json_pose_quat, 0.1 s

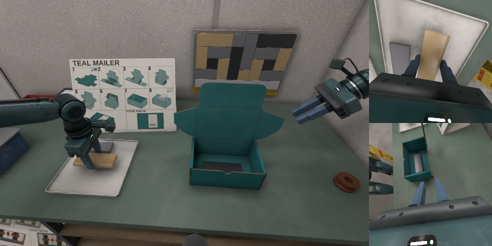R 549 -311 1070, 3 71 -71, 100 -4 1, 25. L 481 325 915, 0 0 -100, -100 1 0, 49. Base. Camera 116 5 1383, 77 4 -63, 5 -100 0
{"right": {"position": [0.549, -0.311, 1.070], "rotation": [0.262, -0.663, -0.643, -0.279], "gripper": 0.025}, "left": {"position": [0.481, 0.325, 0.915], "rotation": [0.002, -0.703, 0.711, -0.001], "gripper": 0.049}, "base": [0.000, 0.000, 0.000]}

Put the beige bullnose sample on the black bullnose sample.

{"right": {"position": [0.548, -0.312, 1.070], "rotation": [0.261, -0.663, -0.643, -0.279]}, "left": {"position": [0.481, 0.303, 0.978], "rotation": [0.003, -0.703, 0.711, -0.001], "gripper": 0.040}}
